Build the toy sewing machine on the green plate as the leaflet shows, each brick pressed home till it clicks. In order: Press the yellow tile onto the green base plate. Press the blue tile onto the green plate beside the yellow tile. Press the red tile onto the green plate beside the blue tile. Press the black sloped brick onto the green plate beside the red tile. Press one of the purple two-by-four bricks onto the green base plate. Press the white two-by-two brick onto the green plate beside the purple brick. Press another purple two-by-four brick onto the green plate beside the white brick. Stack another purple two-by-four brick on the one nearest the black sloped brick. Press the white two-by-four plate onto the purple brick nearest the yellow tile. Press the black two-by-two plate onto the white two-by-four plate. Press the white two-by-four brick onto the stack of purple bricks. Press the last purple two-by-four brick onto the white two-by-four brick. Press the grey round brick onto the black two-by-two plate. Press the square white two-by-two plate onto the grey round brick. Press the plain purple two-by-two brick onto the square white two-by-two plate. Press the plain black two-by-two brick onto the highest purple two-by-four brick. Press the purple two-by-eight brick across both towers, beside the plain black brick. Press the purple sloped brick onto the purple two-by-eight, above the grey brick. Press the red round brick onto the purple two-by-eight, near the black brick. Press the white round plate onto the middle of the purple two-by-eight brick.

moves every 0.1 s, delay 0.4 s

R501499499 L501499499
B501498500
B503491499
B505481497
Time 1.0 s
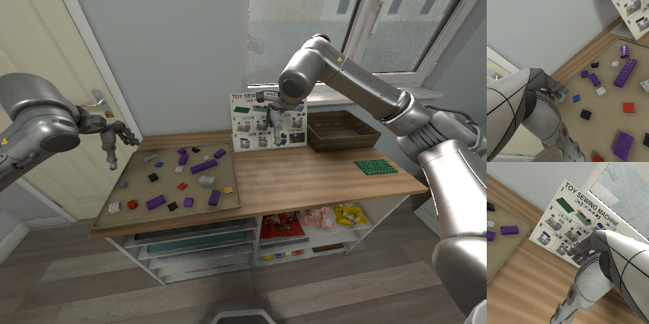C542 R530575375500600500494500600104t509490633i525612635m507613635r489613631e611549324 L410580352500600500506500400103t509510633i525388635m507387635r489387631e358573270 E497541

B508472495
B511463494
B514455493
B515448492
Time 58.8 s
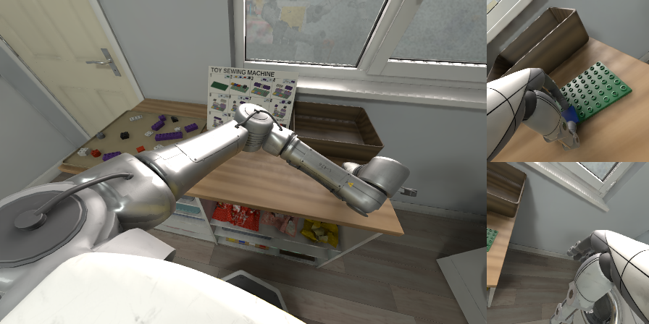C549 R652572276500600500563500578104t509490633i525612635m507613635r489613631e631502171 L598629333500600500472500404013t516470622i518430623m507453576r489457568e507566340 E524548

L499494500t500492497m500500497r500499497
L499493499t500492497m500500497
L499495499t500492498m500499497r500499498
Lt500492498r500499499
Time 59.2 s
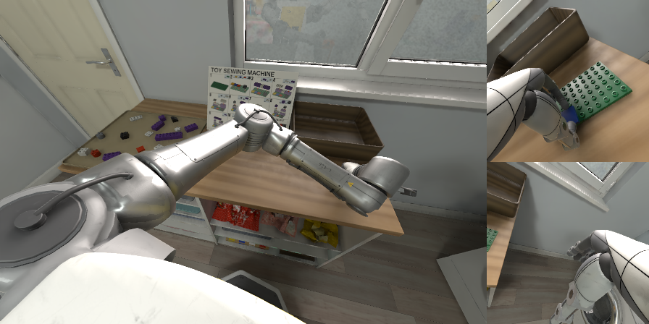C549 R652572276500600500563500578104t509490633i525612635m507613635r489613631e631502171 L598629333500600500472500404013t516470622i518430623m507453572r489456564e507566340 E524548

Lt500492498r500499499
Lt500492498
Lt500492498
Lt500492498
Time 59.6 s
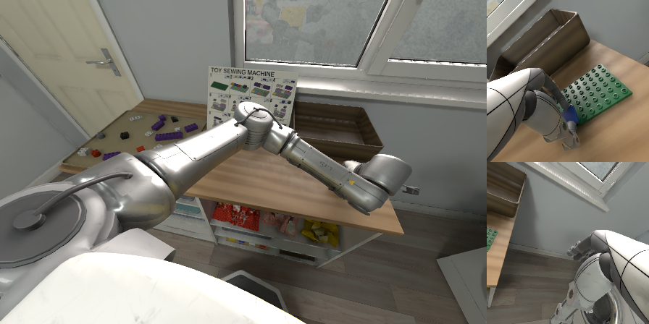C549 R652572276500600500563500578104t509490633i525612635m507613635r489613631e631502171 L598627333500600500472500404013t516470622i518430624m507452568r489455561e507565340 E524548

Lt500492498
L499500501500498500500t500492497
L499502502500495500500t500492497e506499496
L499503501t500492498
L499503500t500492498
L498505500t500492498
L498506500t500494498i501506498
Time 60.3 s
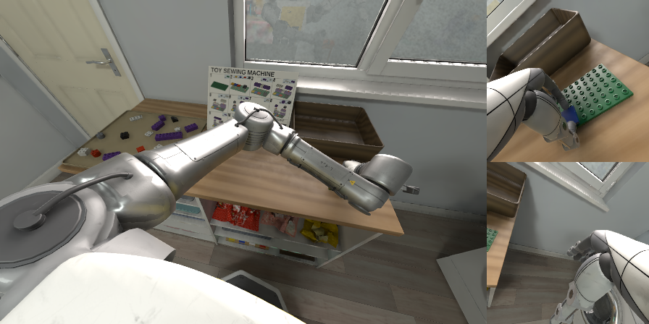C549 R652572276500600500563500578104t509490633i525612635m507613635r489613631e631502171 L598627334500600500474500403013t516470622i518429624m507452568r489454560e507566340 E524548

L499505499t500498499i500502499
L499503499t500501500i500499500
hold
Lt500502500i500499500
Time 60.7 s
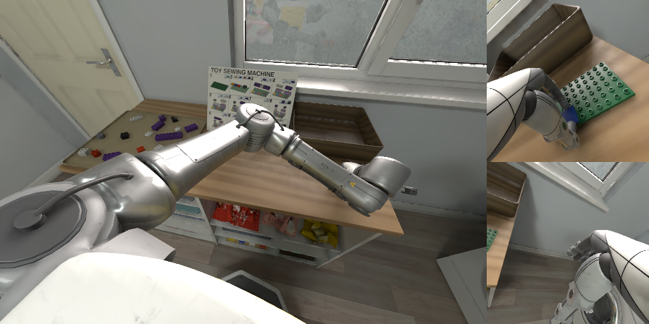C549 R652572276500600500563500578104t509490633i525612635m507613635r489613631e631502171 L598630334500600500476500403013t516470622i518430623m507452568r489454560e508566340 E524548

Li500498500
Lt499503501i499497501
Lt500501500i499496501
Lt500501500
L499498499i499496502
L499496499i499496502
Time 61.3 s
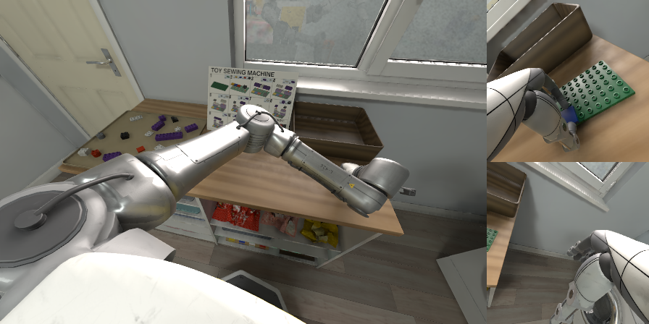C549 R652572276500600500563500578104t509490633i525612635m507613635r489613631e632502171 L598630334500600500476500403016t516472622i518429622m507452568r489454560e508567339 E524548

L499492500
L498490500i500499500
L498492500i500501499m500501505r500502504
Lm500501506r500501506
